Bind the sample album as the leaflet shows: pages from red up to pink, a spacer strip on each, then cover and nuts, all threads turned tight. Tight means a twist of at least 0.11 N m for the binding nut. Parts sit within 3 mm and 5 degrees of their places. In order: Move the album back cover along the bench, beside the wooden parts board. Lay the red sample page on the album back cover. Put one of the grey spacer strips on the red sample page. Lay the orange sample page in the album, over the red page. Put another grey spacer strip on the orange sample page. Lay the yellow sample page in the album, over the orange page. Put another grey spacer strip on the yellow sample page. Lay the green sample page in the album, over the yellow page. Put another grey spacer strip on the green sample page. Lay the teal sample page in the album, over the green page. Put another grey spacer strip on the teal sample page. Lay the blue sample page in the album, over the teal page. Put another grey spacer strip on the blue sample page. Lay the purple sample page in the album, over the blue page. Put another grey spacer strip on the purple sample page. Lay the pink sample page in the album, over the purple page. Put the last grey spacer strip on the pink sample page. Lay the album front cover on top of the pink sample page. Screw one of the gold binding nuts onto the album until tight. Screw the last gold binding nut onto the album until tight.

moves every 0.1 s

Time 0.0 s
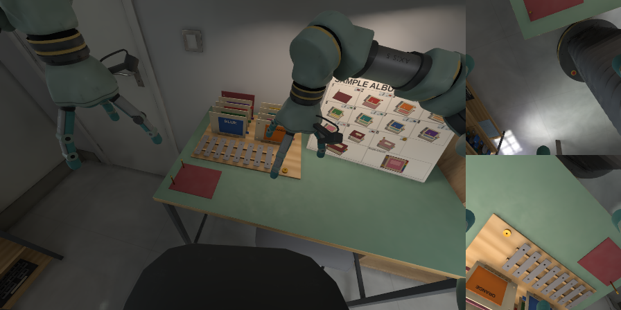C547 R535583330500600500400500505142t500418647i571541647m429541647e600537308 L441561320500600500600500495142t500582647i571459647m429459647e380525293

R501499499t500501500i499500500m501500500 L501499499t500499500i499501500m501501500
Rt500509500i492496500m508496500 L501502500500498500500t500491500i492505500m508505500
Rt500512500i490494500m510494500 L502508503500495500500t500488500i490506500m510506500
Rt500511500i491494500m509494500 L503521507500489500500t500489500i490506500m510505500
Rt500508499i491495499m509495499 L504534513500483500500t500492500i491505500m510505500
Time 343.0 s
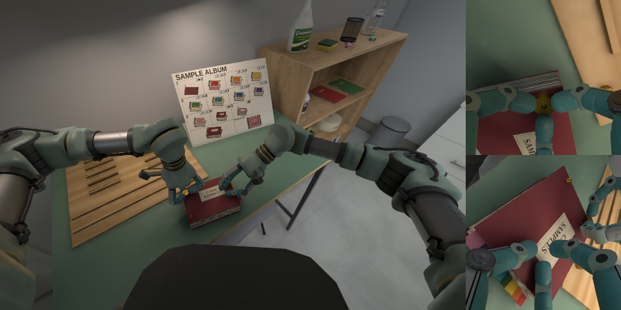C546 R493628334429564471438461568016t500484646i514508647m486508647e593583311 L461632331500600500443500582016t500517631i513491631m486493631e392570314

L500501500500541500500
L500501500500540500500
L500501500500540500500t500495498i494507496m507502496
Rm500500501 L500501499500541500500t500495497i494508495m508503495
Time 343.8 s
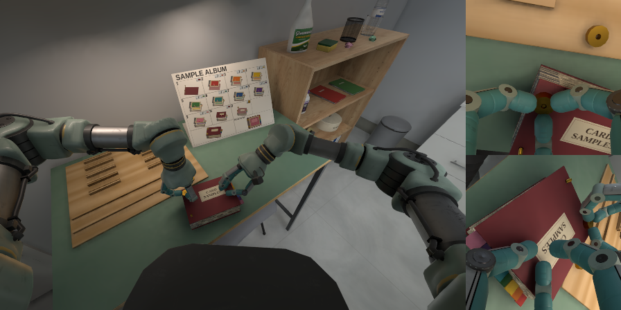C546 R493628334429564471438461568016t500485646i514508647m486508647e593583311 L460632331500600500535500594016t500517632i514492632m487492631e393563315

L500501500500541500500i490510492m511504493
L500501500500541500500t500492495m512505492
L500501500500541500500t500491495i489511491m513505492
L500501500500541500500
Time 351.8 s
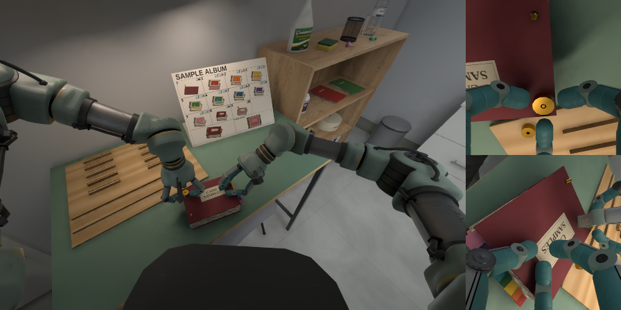C546 R493628333429564471438461568016t500485646i514508647m486508647e593583311 L461631331501600500431500427032t500524632i521488632m479489633e401537318

Li501499500
L500498499500494500500
L500496499500485500500
L500493499500469500500
L500490499500454500500
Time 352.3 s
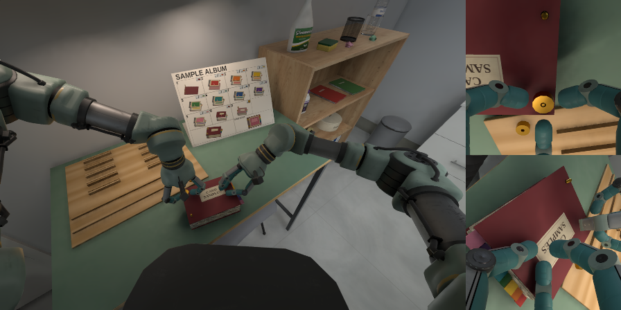C546 R493628333429564471438461568016t500485646i514508647m486508647e593583311 L460630331501600500444500417033t500524632i521488632m479488633e400537317

L500487500500444500500
L501484500500440500500
L500484501499438500500
L500487502499438500500
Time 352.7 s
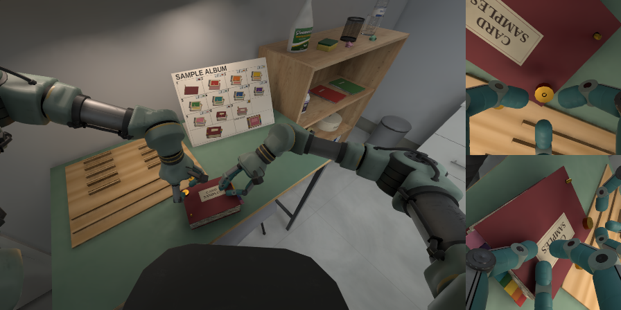C546 R493628333429564471438461568016t500485646i514508647m486508647e593583311 L461626331501600500511500401033t500524632i521488632m479488633e398538316

L500492505499438500500
L500496508500439500500
L500500512500438500500
L500502514500438500500
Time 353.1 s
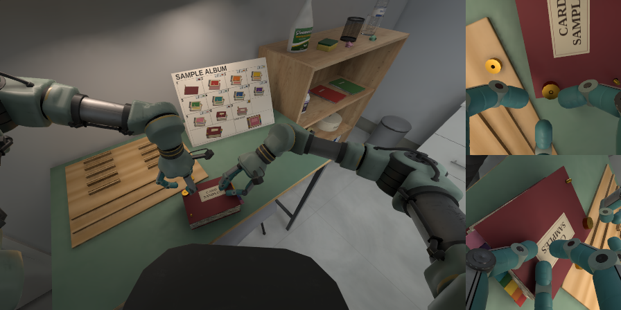C546 R493628333429564471438461568016t500485646i514508647m486508647e593583311 L461624333501600500569499428033t500524632i521488632m479488633e396541316

L500504515500438500500
L500505515500439500500e503514504
L500506515500439500500e504512504
L500506515500439500500e504514504
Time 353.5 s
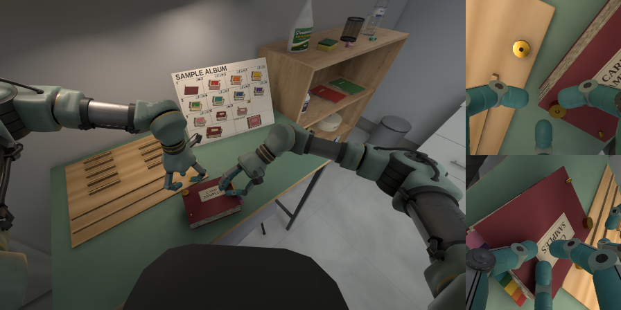C546 R493628333429564471438461568016t500485646i514508647m486508647e593583311 L460626340501600500600499504033t500524632i521488632m479488633e397546317

Rt500489504 L500507514500438500500
L500508513500438500500
L500510512500438500500
L500510512500439500500
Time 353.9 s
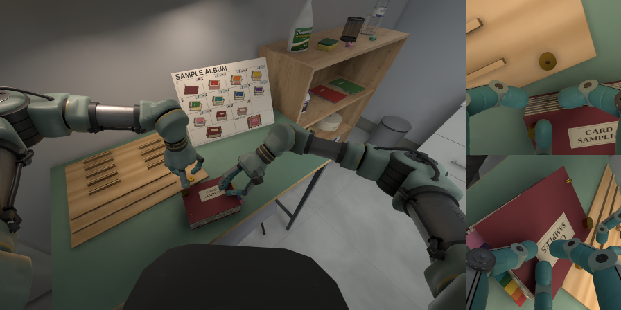C546 R493628333429564471438461568016t500485646i514508647m486508647e593583311 L460629345501600500570500571033t500524632i521488632m479488633e397552318

L500510512500439500500
L500510512500439500500
L500510511500438501500
L501509509500439501500
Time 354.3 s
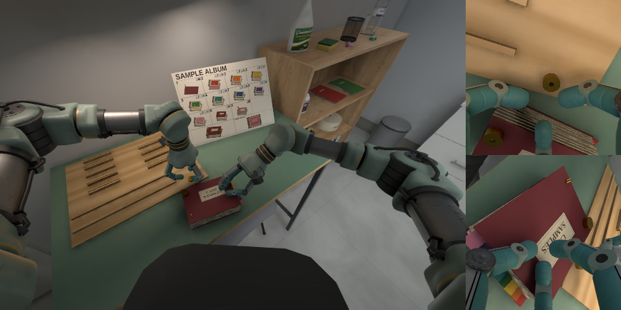C546 R493628333429564471438461568016t500485646i514508647m486508647e593583311 L460633349501600500503500600033t500524632i521488632m479488633e398559319

L501506507500447501500
Rt500488504 L500504505501459500500
L500502503501475500500
hold
